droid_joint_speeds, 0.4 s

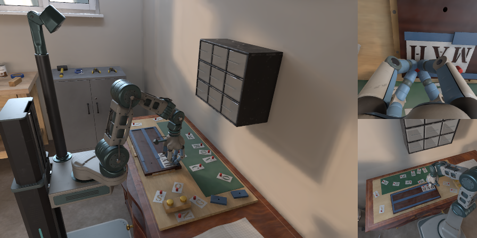R joints 51 -66 9 120 0 51 -32, 473 -48 49, 0 0 -100, 68 73 0, 6, tips 0 -12 157, 12 0 157, 0 13 157, -14 0 157. Torso joints 508. Base. Camera 91 -989 775, 36 83 -43, 93 -37 4

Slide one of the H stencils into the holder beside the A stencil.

[-0.14, -0.05, 0.00, 0.00, 0.00, 0.00, 0.20, 1.00, 0.000, 0.000, 0.000, 0.000, 0.000, 0.000, 0.000, 0.000, 0.000, 0.000, 0.000, 0.000, 0.000, 0.000, 0.000, 0.000]
